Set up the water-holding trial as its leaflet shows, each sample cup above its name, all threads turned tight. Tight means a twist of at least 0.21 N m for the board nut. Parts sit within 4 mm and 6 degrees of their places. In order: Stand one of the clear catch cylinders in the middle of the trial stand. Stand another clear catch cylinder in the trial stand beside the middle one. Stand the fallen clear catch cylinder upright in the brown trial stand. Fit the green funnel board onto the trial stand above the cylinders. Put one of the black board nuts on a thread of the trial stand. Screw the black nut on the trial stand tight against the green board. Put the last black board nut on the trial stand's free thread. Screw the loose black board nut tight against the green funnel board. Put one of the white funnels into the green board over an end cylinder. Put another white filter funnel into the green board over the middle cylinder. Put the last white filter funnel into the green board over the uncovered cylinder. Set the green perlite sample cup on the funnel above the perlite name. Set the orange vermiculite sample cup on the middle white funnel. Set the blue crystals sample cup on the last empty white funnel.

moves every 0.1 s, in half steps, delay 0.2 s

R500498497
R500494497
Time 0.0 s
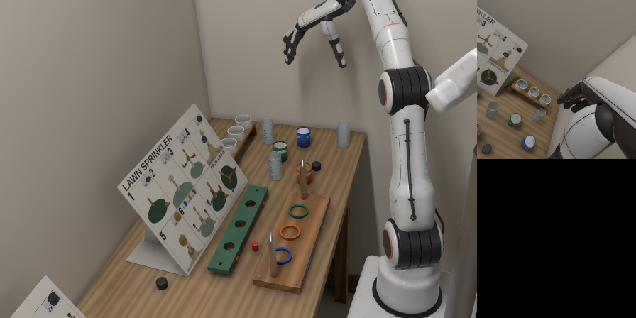C534 R536682630500600500407500537136t521485675i530648677m506649678r482650673l460647646e577657528

R500482497e500482500
R500464497e500464500
R500450497e499456501
R499448499e500460506
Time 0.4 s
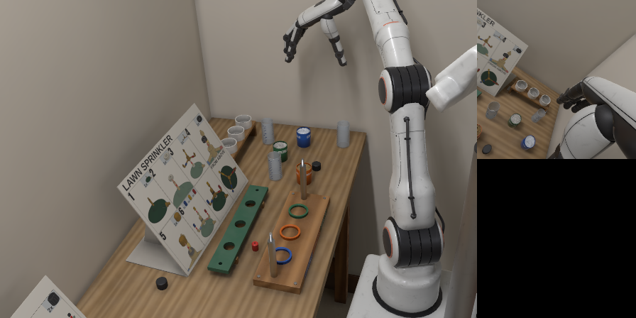C534 R536678630500600500407500537136t521485675i530648677m506649678r482650673l460647646e577653528

R499452499e500460503
R500454497e500458500
R500458497e500460500
R501458499e500460500
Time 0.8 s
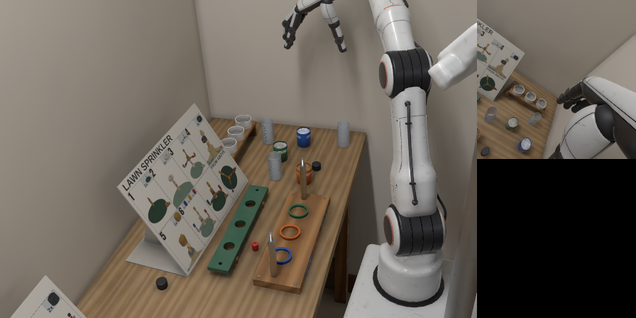C534 R536669630500600500407500537136t521485675i530648677m506649678r482650673l460647646e577646529

R501468499e500458494
R500480497e500464492
hold
hold
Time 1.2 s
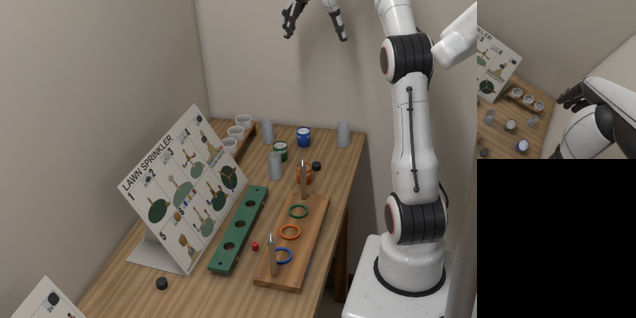C534 R536661631500600500407500537136t521485675i530648677m506649678r482650673l460647646e577638529

hold
hold
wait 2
Ri501500500m501500500r500485502l500497502
Ri503500500m502500500r501441491l502469509
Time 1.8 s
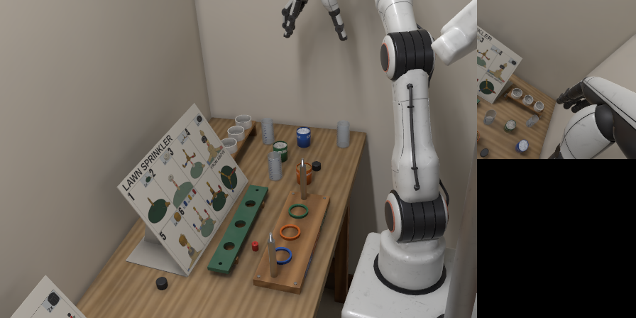C534 R536661630500600500407500537136t521485675i530648677m506649678r482650673l460647646e577635528

Rm503500500r502418458l509424494
Ri502501500r503434425l510416453
Rr502473443l505453435
Rr501495475l502490452
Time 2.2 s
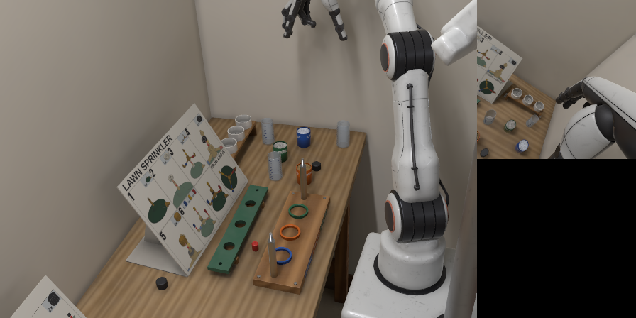C534 R536661630500600500407500537136t521485675i533648677m508649678r484570642l467582647e577635528

Rl500501485
Ri500499500r501501493l501500494
R493512493500498500500t500506502i500494501m500494500
R485530484500496500500t500511501i501490500m500488500
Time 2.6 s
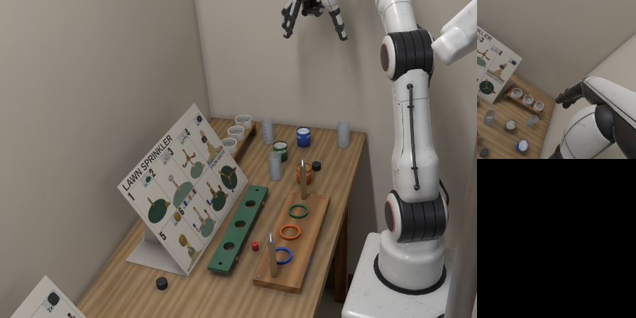C534 R536661630500600500407500537136t521484675i533646678m509649678r486556598l470555587e577635528

R474552475500494500500t500511501i501494499m500488500
R465568470500492500500t500511500i501496498m500488500
R460578467500490500500t500511500i500493499m500488500
R457584464501490501500t500511500i500489500m500488500
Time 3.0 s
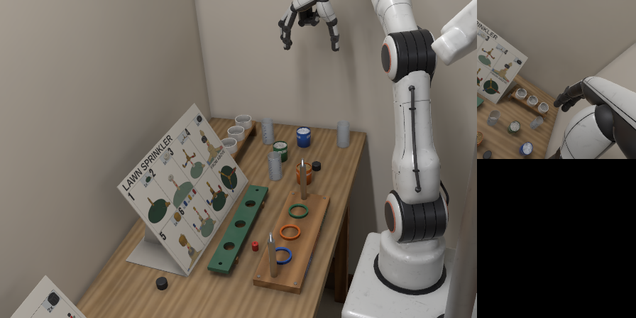C534 R531671626500600499406500533115t522498677i534635678m509634678r486557594l470555585e576633521

R458584462503490500500t500511500i500489500m500488500
R458584462500490500500t500511500i500488500m500488500
R458584465500490500500t500510500i500489500m500488500
R458584465501492501500t500509500i500488500m500488500
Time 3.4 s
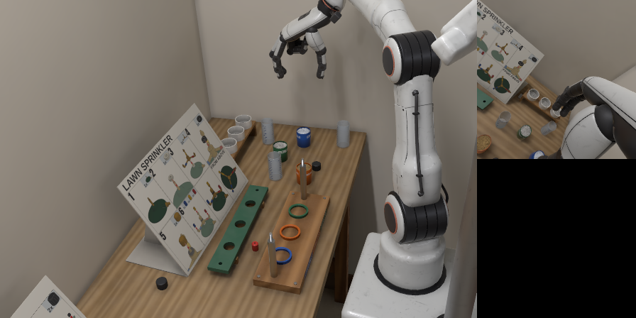C534 R521690618500600500403501526085t522513677i534620678m509618678r486557594l470555585e575631514

R457584464501490501500t500509500i500488500m500495500
R460582464501490501500t500509500i500495500m500495500
R461582465501490501500t500499500m500499500
R458584465501490501500t500506499i500495499m500493499r499500498l500501498
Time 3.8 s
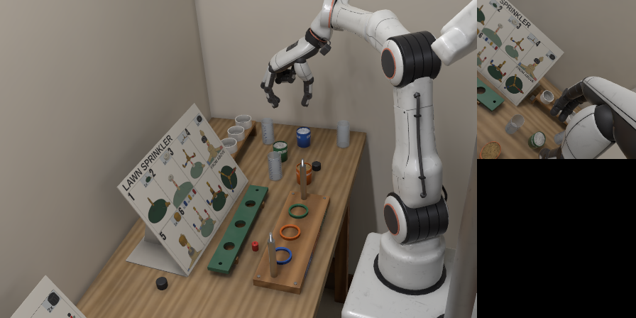C534 R514707612501600500402501519063t522523677i534606678m509608678r486557594l470555585e575630512

R458584465500492500500t500502500i500498500m500499500r499500500l500501500
R461580465499492501500t500505500i500498500m500498500r500499500
R465570470500492503500t500511498i499495499m500496499r500500497l500500498
R472556477501494501500t500501500i500501500m500501500r501500500l500499500
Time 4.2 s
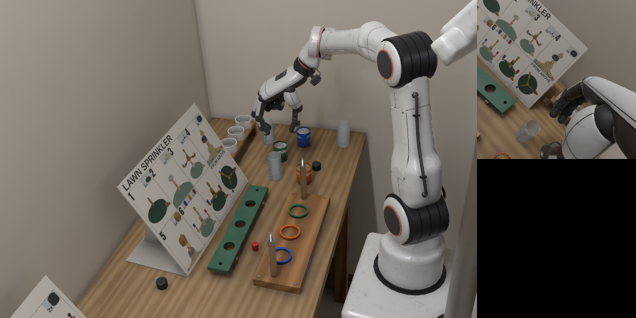C534 R504727603501600500401501512055t522528677i534604678m509604678r486557594l470556584e572631513

R483532486501496501500t500497500r500500501
hold
hold
R501498499
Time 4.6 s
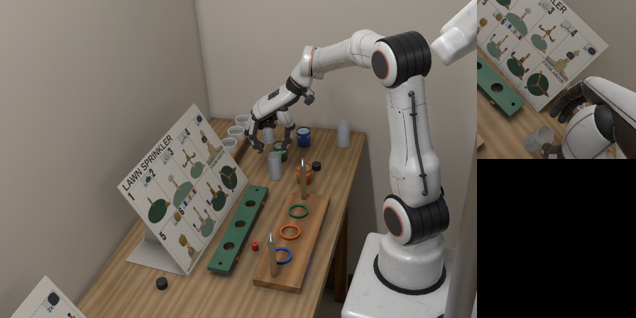C534 R500736600500600500400500509054t521529676i534605678m509604678r486557594l469555584e570631515

hold
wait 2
R501496499
hold
hold
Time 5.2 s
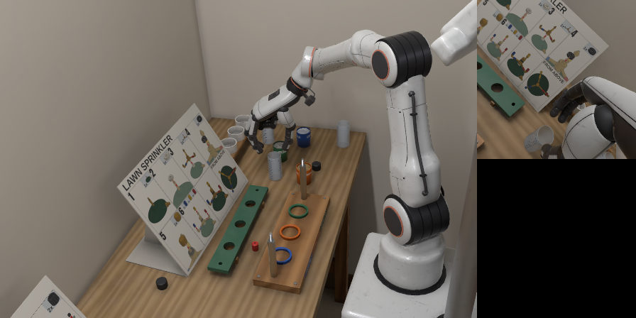C534 R500735600500600500400500509055t521529676i534605678m509604678r486557594l469555584e570631515

hold
R501514496
R503530494
R503542494
R503540497
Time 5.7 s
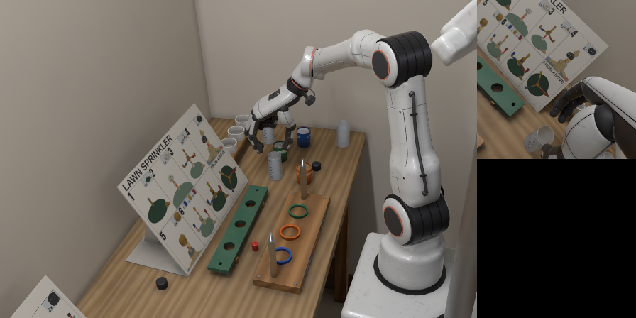C534 R500736600500600500400500509055t521529676i534605678m509604678r486557594l469555584e570631515

R501536499
R501528499
R501516499
hold
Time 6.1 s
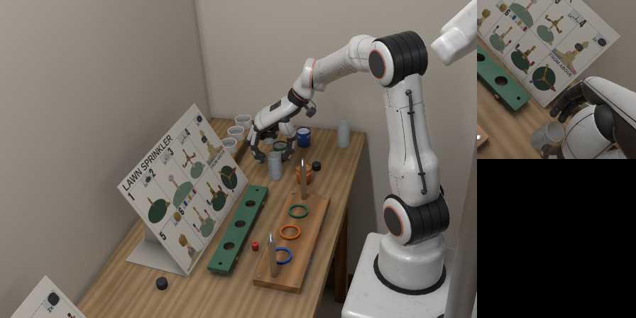C534 R500746600500600500400500509055t521529676i534605678m509604678r486557594l469555584e569633519

hold
hold
Rt500502500i500497500m500498500
Rt500504500i500495500m500495500
Ri500495500
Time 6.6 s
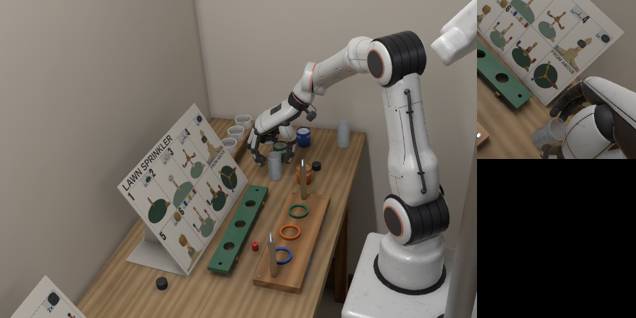C534 R500747600500600500400500509055t521529676i534605678m509604678r486557594l469555584e569633519

Rt500503500i500495500m500495500
Rt500503500i500495500m500496500
Ri500495500m500495500
Rt500503500i500495500m500496500
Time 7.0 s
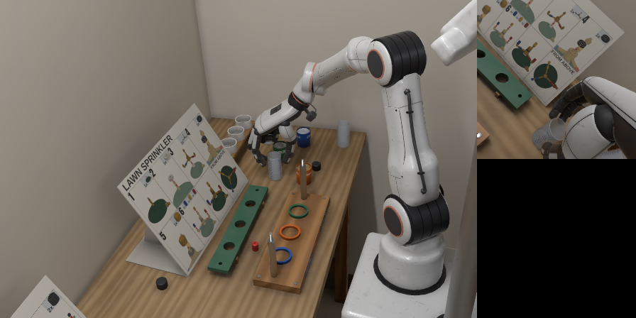C534 R500747600500600500400500509044t522533676i534598678m509598678r486557594l469555584e569633519

Rt500503500i500495500m500496500
Rt500503500i500495500m500495500
Rt500499500i500501500m500499500
Rt500505499i499498499m500499499r500500499
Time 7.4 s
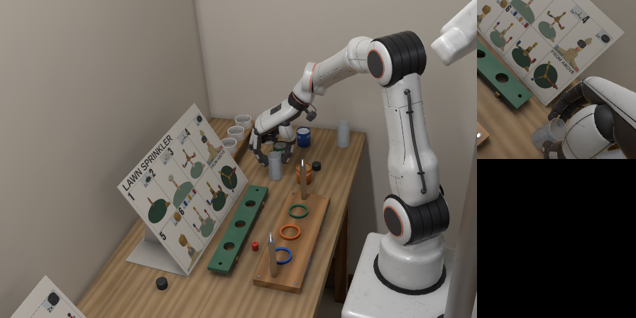C534 R500747600500600500400500509036t522535676i534593678m509593678r486557594l469555584e569633519

Rt501512498i499495498m500497498r500500496l501501497
R500496497t501516497i499492498m500494498l501501496
R502480493500498500500t501514497m500494498r500500496l501501496
R503458489500494500500t501514497i499491498m500493498r500500496l501501496
R506436477500488500500r500500496
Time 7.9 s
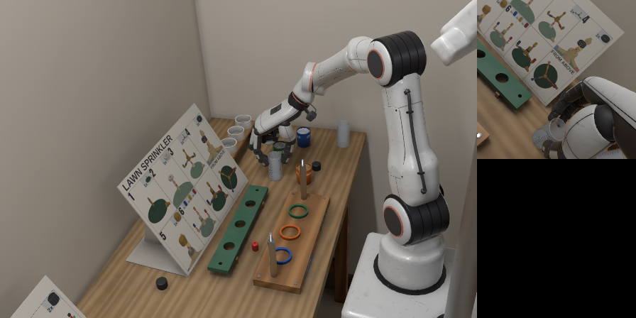C534 R500747599500600500400500509034t522537676i534592678m509593678r486557590l470556581e569632518

R509424466500484500500i499492498r500501496l500501497
R511414459500480500500r500501496l500501497
R509410455499478499500
R504412449496476499500r499501497l500501497
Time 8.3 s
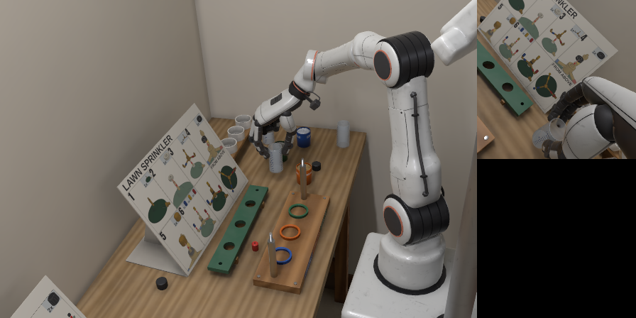C534 R502733594499600501400499499034t522537676i534591678m509592678r486557585l470557576e573630509

R496418441496476499500
R482440429496476499500r500502498l500501498
R475462416497474497500
R493484409499474499500r500502499
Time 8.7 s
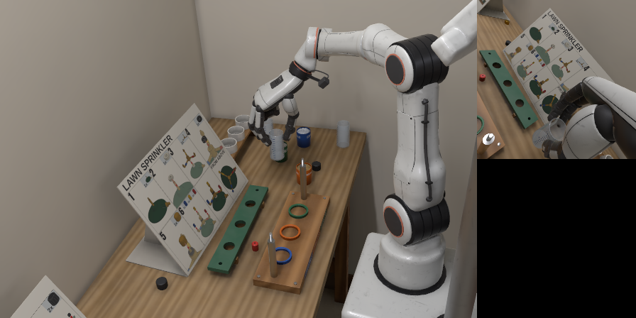C534 R502714582499600501402500482034t522537676i534591678m509592678r486558581l469559573e576628500

R519496407497474500500
R544504410496476501500r499502499
R555514419496478499500
R554538435496482499500
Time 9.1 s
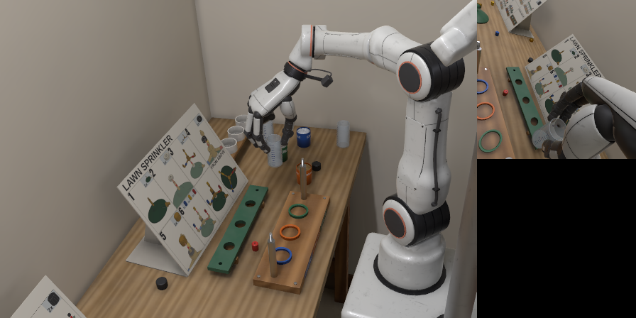C534 R503712563500600502407500463034t522537676i534591678m509592678r486560580l469559572e582628488

R542566448496486499500
R529586467496492499500
R517588481497496497500
R509572492
